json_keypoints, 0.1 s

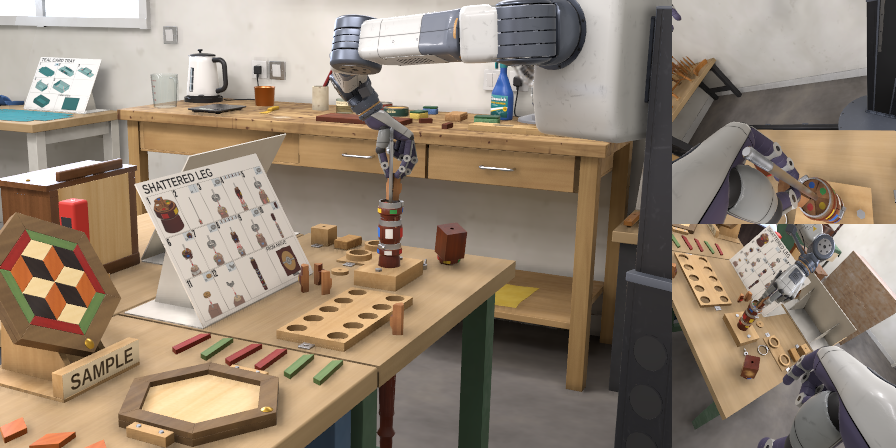R 400 -331 370, 0 0 -100, 62 78 0, 43, tips 15 7 124, 15 87 126, 6 44 74, -10 40 66, -22 39 59. L 549 25 223, -10 15 -98, 58 82 6, 9, tips 16 -34 124, 24 -52 125, 6 -63 125, -10 -43 56, -22 -42 51. Base. Camera -873 1467 587, 73 -65 -23, -67 -75 0
{"right": {"points": [399.7, -331.0, 489.7, 380.3, -355.6, 369.7, 419.8, -306.3, 369.8], "thumb": [14.9, 6.9, 124.5], "index": [15.2, 86.6, 125.7], "middle": [6.4, 43.6, 74.1], "ring": [-9.8, 40.2, 66.0], "little": [-21.6, 39.5, 59.3]}, "left": {"points": [561.5, 7.2, 340.7, 557.3, 36.5, 223.6, 540.8, 13.1, 221.8], "thumb": [15.7, -33.6, 123.9], "index": [23.6, -52.1, 124.6], "middle": [5.7, -62.6, 125.3], "ring": [-10.2, -43.3, 56.2], "little": [-22.0, -41.8, 51.3]}, "base": [0.0, 0.0, 0.000]}

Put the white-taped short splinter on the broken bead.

{"right": {"points": [399.4, -331.0, 489.8, 380.0, -355.6, 369.8, 419.5, -306.3, 369.9], "thumb": [14.9, 6.4, 124.5], "index": [15.3, 86.5, 125.7], "middle": [6.4, 43.6, 74.2], "ring": [-9.9, 40.2, 66.1], "little": [-21.4, 39.5, 59.3]}, "left": {"points": [561.6, 5.7, 339.7, 554.9, 31.6, 222.3, 543.3, 15.3, 221.1], "thumb": [16.2, -41.5, 121.5], "index": [23.0, -51.3, 124.5], "middle": [6.3, -56.0, 122.6], "ring": [-10.3, -43.5, 55.9], "little": [-21.5, -41.3, 51.8]}, "base": [0.0, -0.1, 0.000]}
